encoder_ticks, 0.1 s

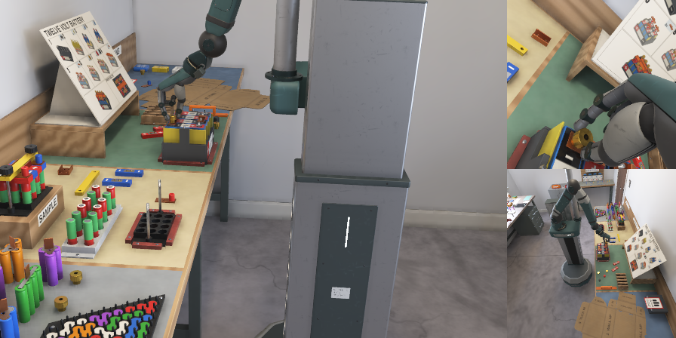R joints -78 35 127 -19 -1, 144 478 954, 1 0 -100, 19 98 0, 0, tips 4 36 124, 27 56 126, 6 45 70. Torso joints 746. Base. Camera -1415 192 1431, 93 3 -37, 5 -100 4
1157,2443,3492,1837,2038,0,4,36,124,27,56,126,6,45,70,746,0,0,2048

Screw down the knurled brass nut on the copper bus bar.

1156,2443,3492,1837,2039,0,13,42,123,23,48,123,6,45,69,746,0,0,2048
